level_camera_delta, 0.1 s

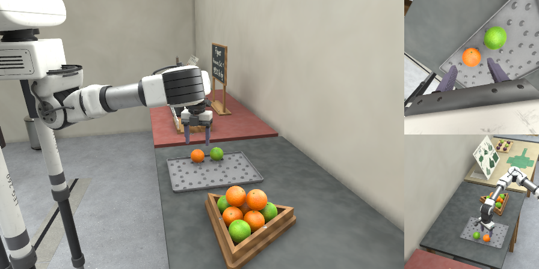R -25 430 1015, 0 100 -1, 96 0 -28, 69. Base. Camera 1325, -1 37 93, 100 2 0

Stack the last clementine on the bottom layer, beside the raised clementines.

R499538498500500500500
